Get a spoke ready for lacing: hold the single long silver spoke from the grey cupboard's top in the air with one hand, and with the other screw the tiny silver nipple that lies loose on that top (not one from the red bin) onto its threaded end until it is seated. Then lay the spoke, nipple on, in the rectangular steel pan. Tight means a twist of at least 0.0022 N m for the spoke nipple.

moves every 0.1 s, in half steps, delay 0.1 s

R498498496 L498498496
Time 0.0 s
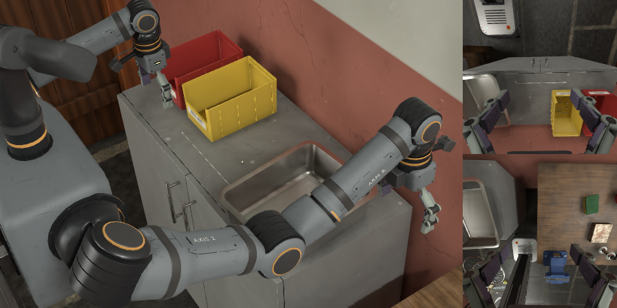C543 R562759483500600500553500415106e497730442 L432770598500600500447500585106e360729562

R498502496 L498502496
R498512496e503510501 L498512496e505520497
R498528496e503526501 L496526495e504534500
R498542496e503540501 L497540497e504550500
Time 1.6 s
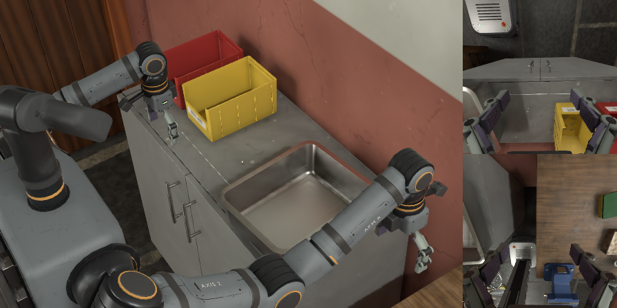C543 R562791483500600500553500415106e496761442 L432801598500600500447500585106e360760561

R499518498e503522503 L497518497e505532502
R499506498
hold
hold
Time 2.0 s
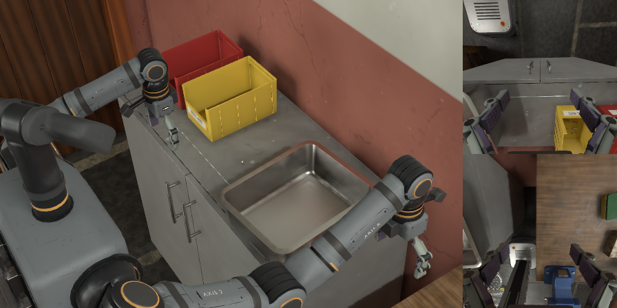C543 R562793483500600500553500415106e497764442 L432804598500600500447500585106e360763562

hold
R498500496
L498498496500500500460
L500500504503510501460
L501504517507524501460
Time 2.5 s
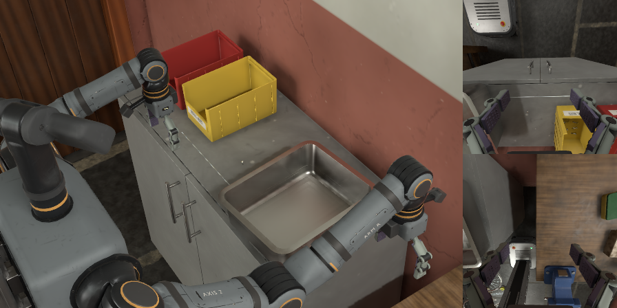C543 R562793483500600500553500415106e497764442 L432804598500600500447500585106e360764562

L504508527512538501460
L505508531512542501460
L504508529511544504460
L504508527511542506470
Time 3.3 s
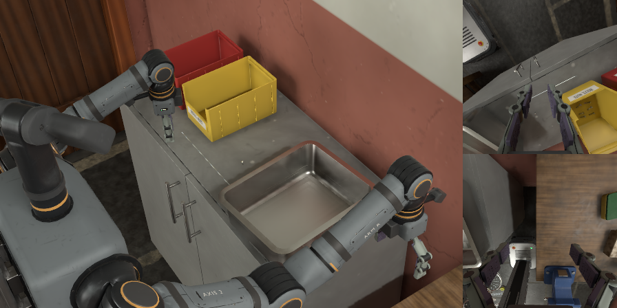C543 R562793483500600500553500415106e497764442 L433807608498599511493489599030e367771560

L504508518509542511500
L506506517508542512500
L505506515506542513500
L505506515506542513500
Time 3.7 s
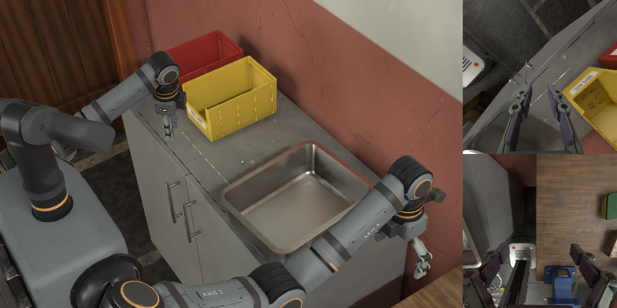C543 R562793483500600500553500415106e497764442 L435809612494598517522485596030e372774558

L504506514507540515500
L505506511505540515500
L506504508503542516500
L508504507503542516500
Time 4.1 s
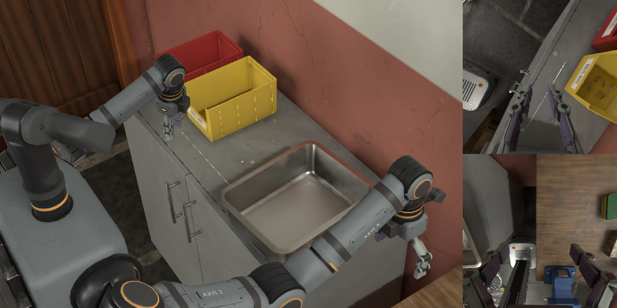C543 R562793483500600500553500415106e497764442 L436811615490597522551486585030e379778556

L507504506502540519500
L507504506502540519500
L509504505500540520500
L508504503499540518500
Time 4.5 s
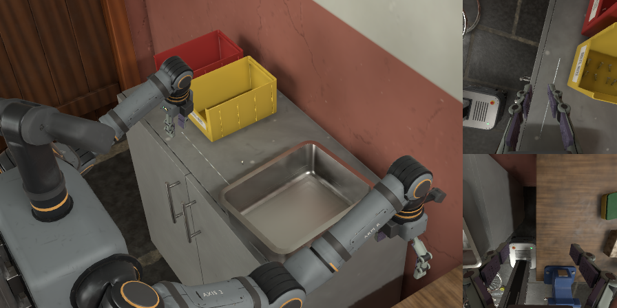C543 R562793483500600500553500415106e497764442 L437812617485596525571492570030e383780555

L505500502500530513500
L502498499500516509500
hold
hold
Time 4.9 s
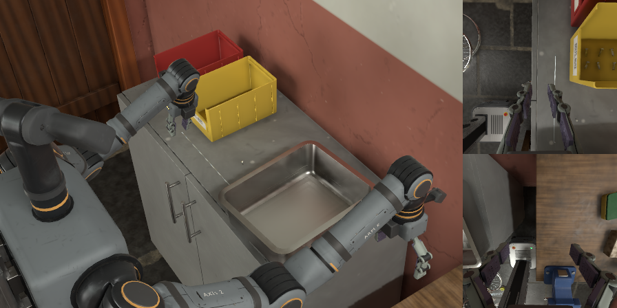C543 R562793483500600500553500415106e497764442 L439813618481594528584501555030e387781553

L498498496502500499500
hold
hold
hold
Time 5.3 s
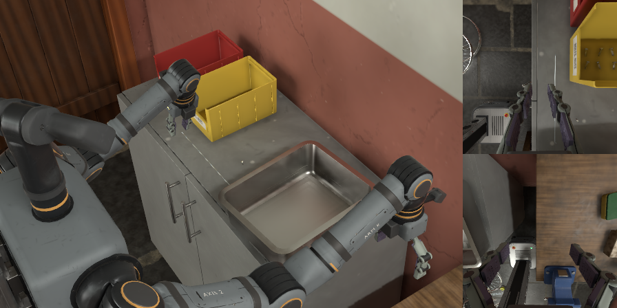C543 R562793483500600500553500415106e497764442 L439813618481594528584500555030e387781553

hold
hold
L497494495
hold
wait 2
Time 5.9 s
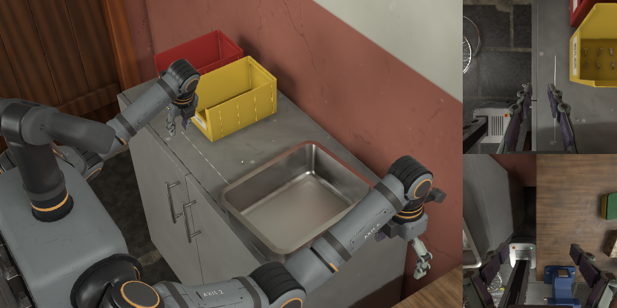C543 R562793483500600500553500415106e497764442 L438813618482594528584500555030e387781553

L501502497497500499482
L516526501488502492500
L530550508478504486500
L537566514472504482500
L536568516471502480500
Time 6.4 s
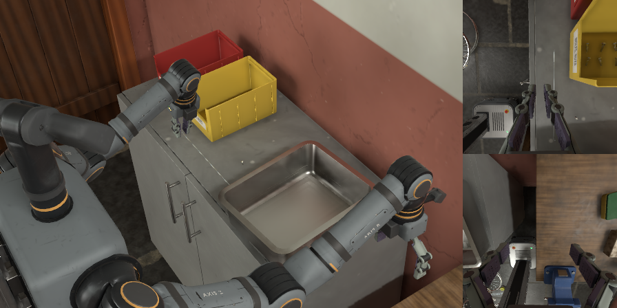C543 R562793482500600500553500415106e497764442 L441817618486597522584501554012e389780554

L528564522475502483500
L520558524480500485500
L512550521486500489500
L507544515491500491500
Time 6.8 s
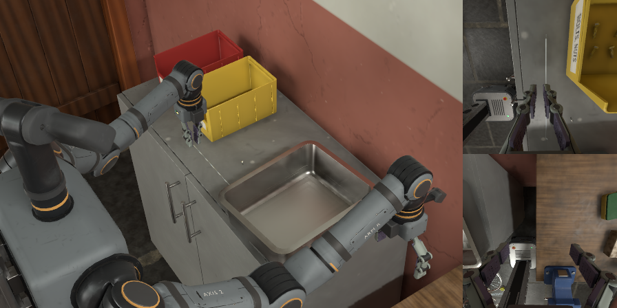C543 R562793483500600500553500415106e496765442 L447830623496600504585501553012e398776556

L505534506
L503526501
L499520498
L498516496
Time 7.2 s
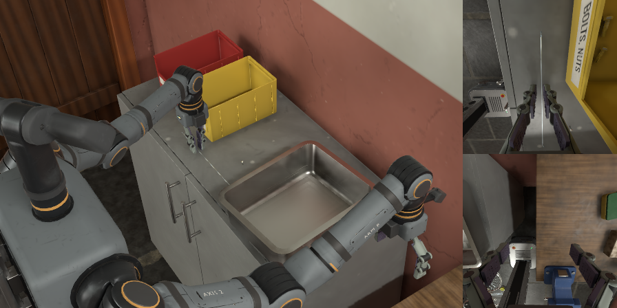C543 R562794483500600500553500415106e496765442 L448839625500600500585500553012e403772557

L498510496
hold
hold
hold
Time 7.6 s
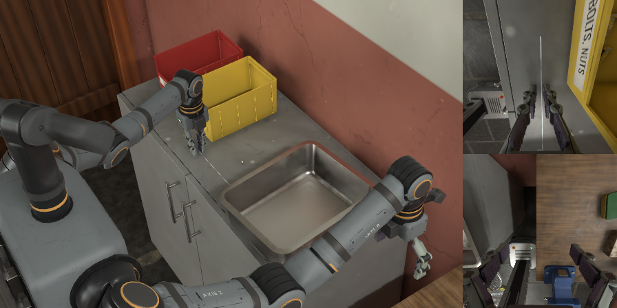C543 R562793482500600500553500415106e497764442 L448840625500600500585500553012e403772557

L489502490500492500500
L478500481500484500500
L470500474500478500500
L468500473500478500500
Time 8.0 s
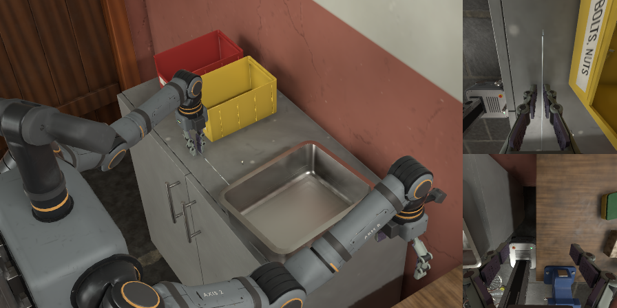C543 R562794483500600500553500415106e497764442 L447840624500600500583500556012e401774557

L470500472498476501500
L470500474498476501500
L474500472498474501500
L473500470498472501500
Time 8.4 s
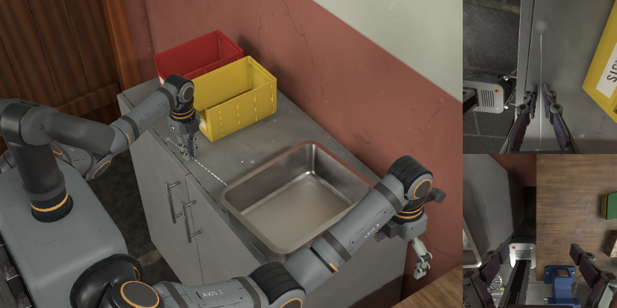C543 R562793482500600500553500415106e497764442 L441840619500600500572500569012e389780555

L475500470498472501500
L476500467498472501500
L479500468498472501500
L481500469498472501500
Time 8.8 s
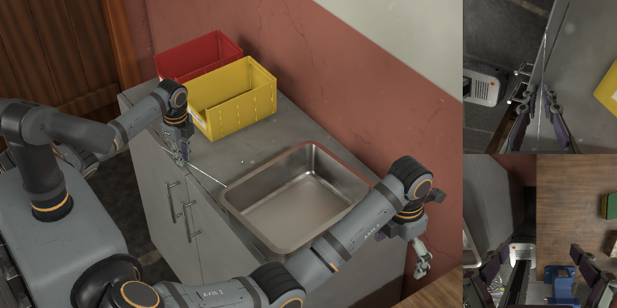C543 R562793483500600500553500415106e497764442 L438840615500600500560500580013e383781554

L486500478
L492500488500492500500
hold
hold
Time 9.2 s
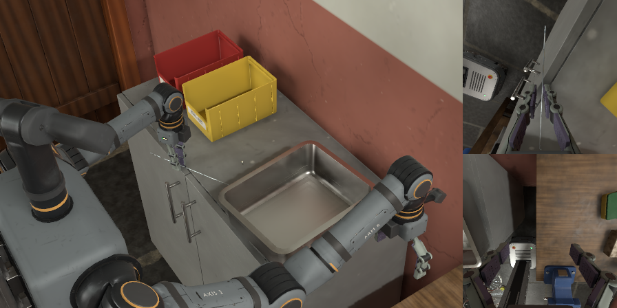C543 R562793482500600500553500415106e497764442 L435840611500600500550500587013e378782553

hold
hold
hold
hold
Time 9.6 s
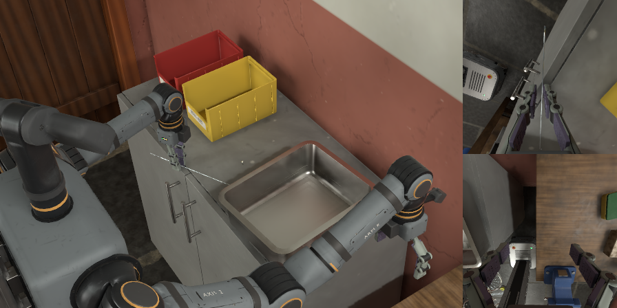C543 R562793483500600500553500415106e497764442 L435840611500600500550499587013e378782553

L499496498
L498492501
L497488503
L490484507
L474486516500502500500
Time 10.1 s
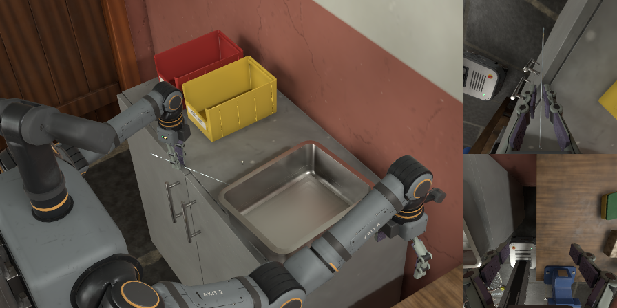C543 R562793483500600500553500415106e497764442 L435839612500600500550500587012e378781553

L456492524
L445496529500504500500
L442498531500504500500
L443496533500506500500
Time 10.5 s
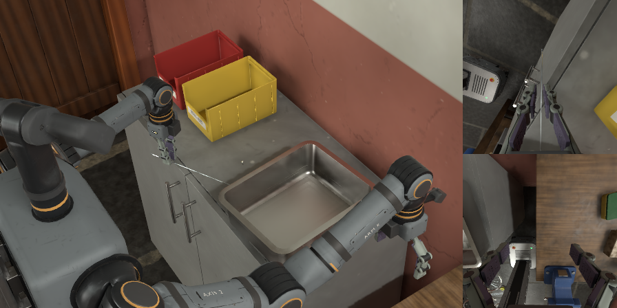C543 R562793483500600500553500415106e497764442 L426838617500600500552500586012e372777556

L445498529
L464496518
hold
L496496500
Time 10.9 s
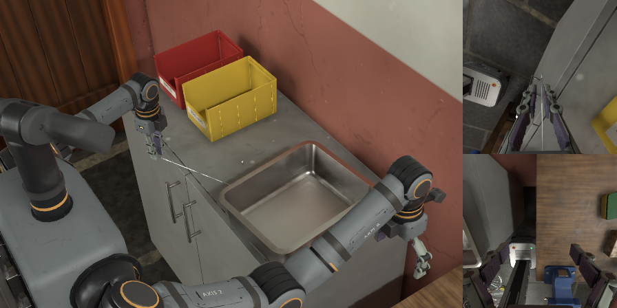C543 R562793483500600500553500415106e497764442 L419838622500600500553500585012e369774558

hold
hold
L502500499
L503504501
L500512500
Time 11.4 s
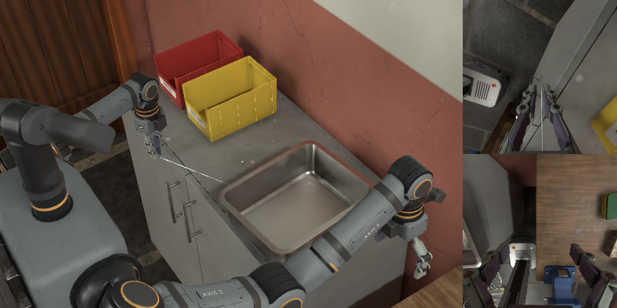C543 R562793483500600500553500415106e497764442 L419838622500600500553500585012e369774558

L500516500
L499516498
L498510496
L498504496
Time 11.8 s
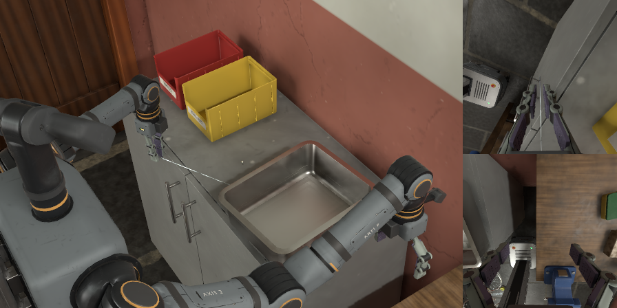C543 R562793483500600500553500415106e497764442 L419842623500600499553500585012e371776557

hold
hold
L499496498500502500488
hold
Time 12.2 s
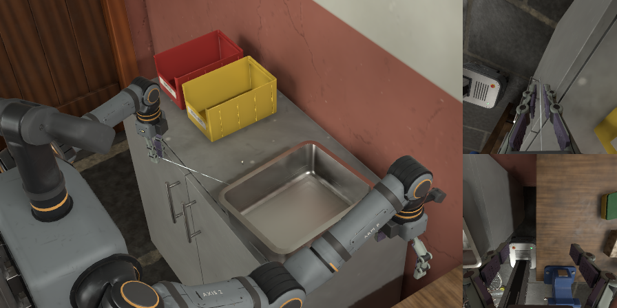C543 R562793483500600500553500415106e497764442 L419842623500600500553500585012e371776557

hold
L498498496
hold
hold
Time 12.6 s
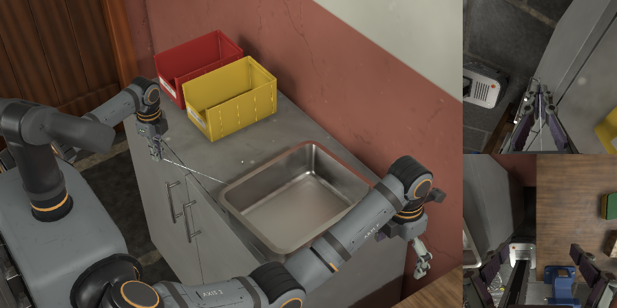C543 R562793483500600500553500415106e497764442 L419842623500600499554500584000e371776557

hold
hold
R512484521517498503460 L505472491498498496500
R523470545534496507460 L517446484497496493500
R528458557544496509460 L540430466490492483500
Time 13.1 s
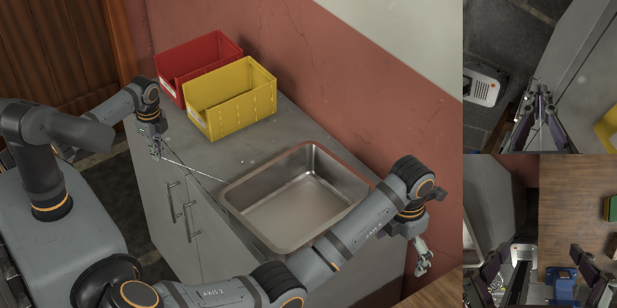C543 R564791487498600509554508416099e499761442 L420838622502600499553500585000e369774558

R524454557546496510460 L558432449482486475500
R514452555549496511460 L575434433477482469500
R505450550549498511460 L582434425476480467500
R491452544547498511461 L586432419477480469500
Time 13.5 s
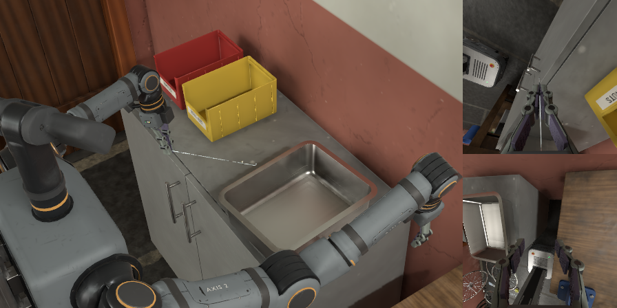C543 R567783498490592537554536424044e503754439 L433826611520597489544501590000e365771559

R481454535545496512500 L584432415478480475500
R465460525546494514500 L583430413477478480500
R452466515547494516500 L580430411476478482500
R437472507546494519500 L577430410477480484500
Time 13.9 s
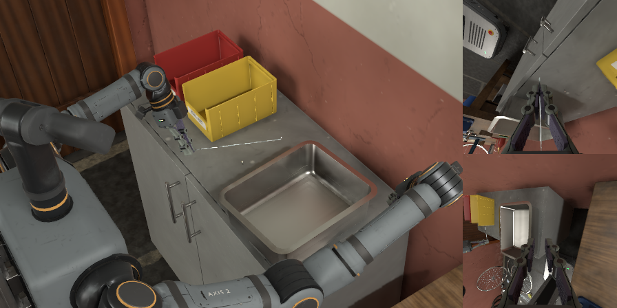C543 R563776503483580558552557437020e504756436 L447816598533592481533507594000e363770559

R422478498544494519500 L575430409476480487500
R407484485543492522500 L571430406477480488500
R394490476541490523500 L570430402475480489500
R386496467540488526500 L568432398474480492500
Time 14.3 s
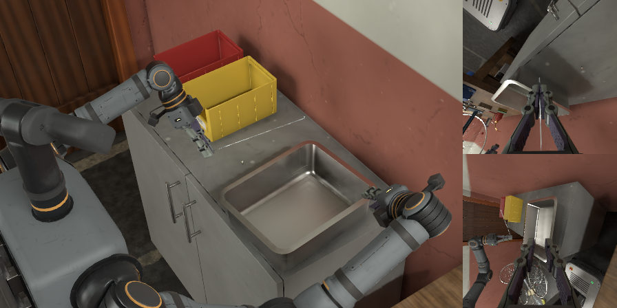C543 R546773502471556578545580460020e497775424 L463802579544586473520520596000e368774558

R381500460538488526500 L565434398471480494500
R380504454535486528500 L562438395470482496500
R380504454532486527500 L558442392469482499500
R386506467529488524500 L555448389466484502500
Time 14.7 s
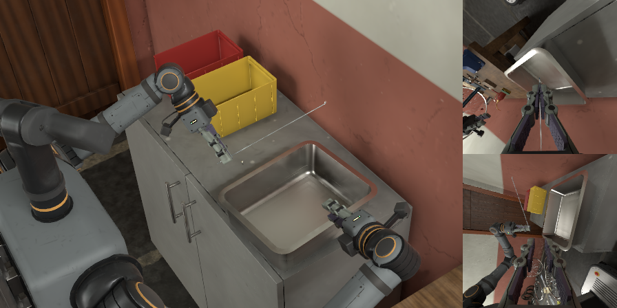C543 R527773496460535585535591479020e488787412 L473792563550579465510535593000e375780554

R394510485523488520500 L550452384462484504500
R409514522516490515500 L543458383460486505500
R424514550509494509500 L537462380457486507500
R449510547 L529470377453488508500
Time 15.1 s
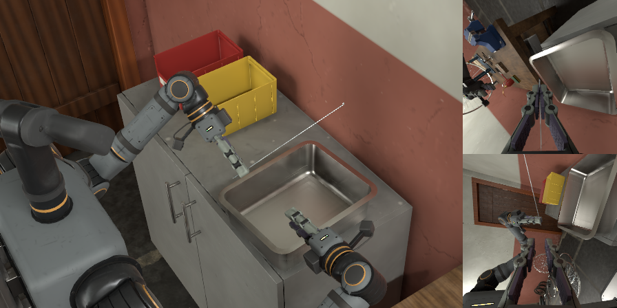C543 R507776497452518586524597493020e472797407 L484783539552570451497559581000e393791541

L521478374450490510500
R493500503 L510482368447490509500
L502486374449490508500
L498492413463494506500
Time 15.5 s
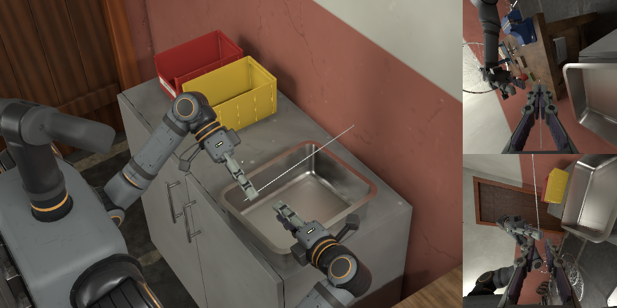C543 R504776500451517586524597494020e469798410 L487780518553556436489579560000e400797528

hold
hold
hold
hold
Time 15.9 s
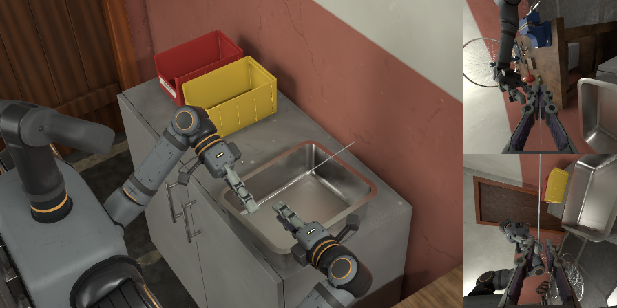C543 R504776501451517585524597494020e469798411 L487779510553549431487585550000e400800518

hold
hold
R497498497
R497496497 L497500499
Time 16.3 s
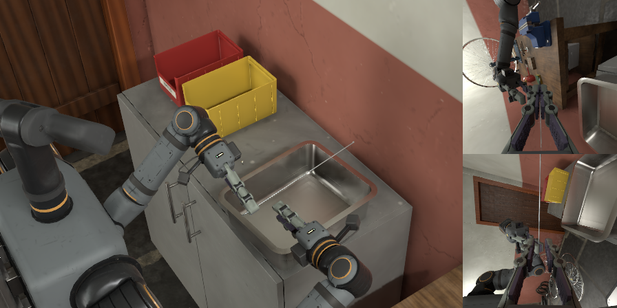C543 R504776500451517585524597494020e469798411 L487779510553549431487585550000e400800518

hold
hold
hold
R489502514
R479504532
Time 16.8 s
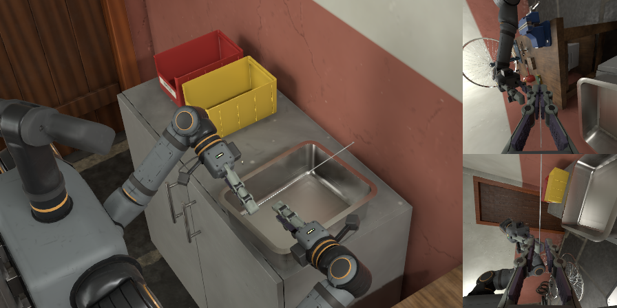C543 R504776500451517586524597494020e469799411 L487779510553549431487585550000e400800518

R472506544
R471506546500500500497
R471506546
R473506541
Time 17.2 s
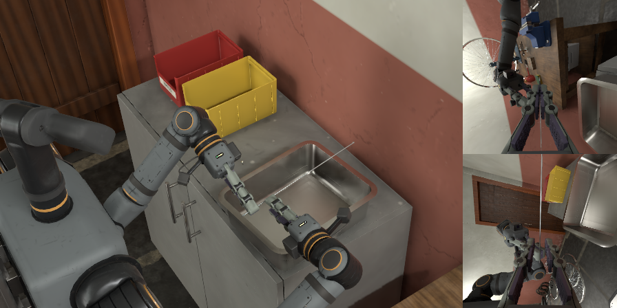C543 R500777507451517585523597494020e464799418 L487779510553549431487585550000e400800518

R481504526
hold
hold
R499498498500500500483
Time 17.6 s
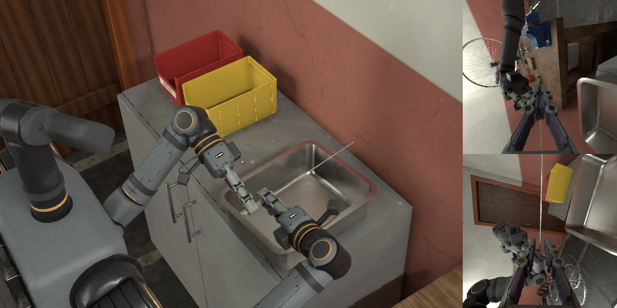C543 R496778513451517585523597494017e460799425 L487779510553549431487585550000e400800518

hold
hold
hold
hold
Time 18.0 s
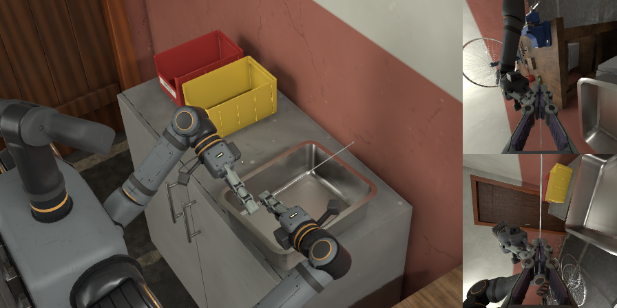C543 R496779513451517585523597494000e460799425 L487779510553549431487585550000e400800518

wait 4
R499498498
hold
hold
L497498499500500500510
hold
hold
hold
R499498498
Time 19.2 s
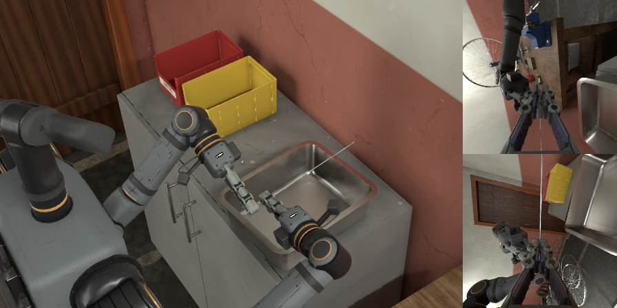C543 R496778513451517585523597494000e460799425 L487779510553549431487585550016e400800518

hold
L492492512501498502500
L483480541502496504500
L486480570502490505500
